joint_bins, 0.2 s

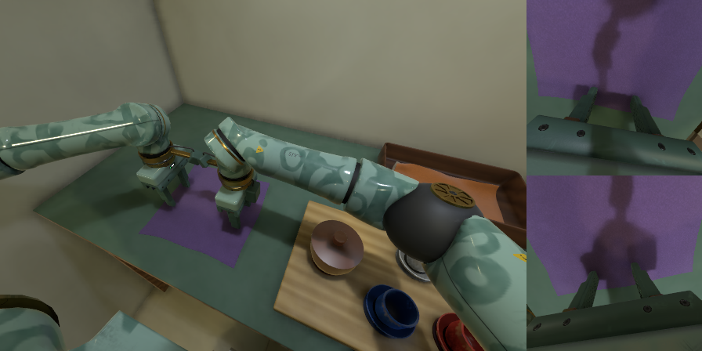R joints 92 -20 -89 66 -138 110 138, 428 181 22, -1 0 -100, 100 6 -1, 55. L joints 66 77 -61 122 113 -106 -11, 422 365 22, 1 -1 -100, -100 -5 0, 56. Torso joints 215. Base. Head 22 47. Camera 196 30 447, 63 25 -73, 37 -93 0

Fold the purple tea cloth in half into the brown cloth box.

127 128 127 127 128 127 128 129 127 128 128 128 126 130 127 130 128 128 128 128 128 128
